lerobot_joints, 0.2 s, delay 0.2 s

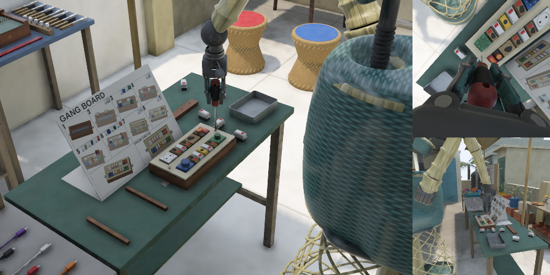R joints 152 10 12 126 -29 -31 98, 584 -180 996, -1 0 -100, 92 40 -1, 29. Torso joints 642. Base. Camera -111 1146 1905, 39 -71 -59, -88 -47 -2
{"j1.pos": 151.7, "j2.pos": 10.5, "j3.pos": 12.0, "j4.pos": 126.2, "j5.pos": -29.4, "j6.pos": -31.3, "j7.pos": 97.9, "grip.pos": 26, "t1.pos": 641.6, "forward.pos": 0.0, "left.pos": 0.0, "turn_left.pos": 0.0}

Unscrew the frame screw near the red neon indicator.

{"j1.pos": 152.9, "j2.pos": 0.8, "j3.pos": 6.0, "j4.pos": 125.9, "j5.pos": -7.2, "j6.pos": -28.1, "j7.pos": 129.4, "grip.pos": 0, "t1.pos": 641.8, "forward.pos": 0.1, "left.pos": 0.0, "turn_left.pos": 0.0}
